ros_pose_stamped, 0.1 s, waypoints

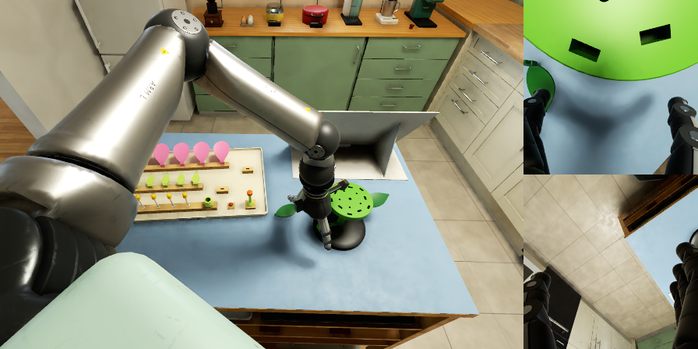R 463 -377 481, 0 0 -100, 0 100 0, 126, tips 0 -75 145, 23 74 147, 0 74 147, -23 74 147. L 519 134 93, 10 -8 -99, -57 -83 1, 126, tips 0 73 146, 23 -100 132, 0 -72 147, -23 -100 132. Base. Head 34 48. Camera 121 43 716, 56 37 -74, 55 -83 0
right_pose: {position: {x: 0.4633, y: -0.3767, z: 0.4811}, orientation: {x: 0.000, y: -1.000, z: -0.001, w: 0.001}}
right_gripper: {position: 0.1261}
right_thumb: {thumb_x: 0.0000, thumb_y: -0.0753, thumb_z: 0.1451}
right_index: {index_x: 0.0230, index_y: 0.0736, index_z: 0.1467}
right_middle: {middle_x: 0.0000, middle_y: 0.0736, middle_z: 0.1467}
right_ring: {ring_x: -0.0230, ring_y: 0.0736, ring_z: 0.1467}
left_pose: {position: {x: 0.5192, y: 0.1343, z: 0.0935}, orientation: {x: 0.953, y: -0.295, z: 0.059, w: 0.023}}
left_gripper: {position: 0.1261}
left_thumb: {thumb_x: 0.0000, thumb_y: 0.0726, thumb_z: 0.1462}
left_index: {index_x: 0.0230, index_y: -0.1001, index_z: 0.1315}
left_middle: {middle_x: 0.0000, middle_y: -0.0722, middle_z: 0.1473}
left_ring: {ring_x: -0.0230, ring_y: -0.0997, ring_z: 0.1318}
base: {forward: 0.0000, left: 0.0000, turn_left: 0.000}
head: {pan: 0.585, tilt: 0.833}

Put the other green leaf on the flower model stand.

right_pose: {position: {x: 0.4634, y: -0.3770, z: 0.4810}, orientation: {x: 0.000, y: -1.000, z: 0.000, w: 0.000}}
left_pose: {position: {x: 0.5186, y: 0.1368, z: 0.0951}, orientation: {x: 0.958, y: -0.278, z: 0.059, w: 0.022}}
left_thumb: {thumb_x: 0.0000, thumb_y: 0.0737, thumb_z: 0.1449}
left_index: {index_x: 0.0230, index_y: -0.1023, index_z: 0.1294}
left_middle: {middle_x: 0.0000, middle_y: -0.0709, middle_z: 0.1469}
left_ring: {ring_x: -0.0230, ring_y: -0.1024, ring_z: 0.1294}
base: {forward: 0.0000, left: 0.0000, turn_left: 0.001}
head: {pan: 0.587, tilt: 0.833}
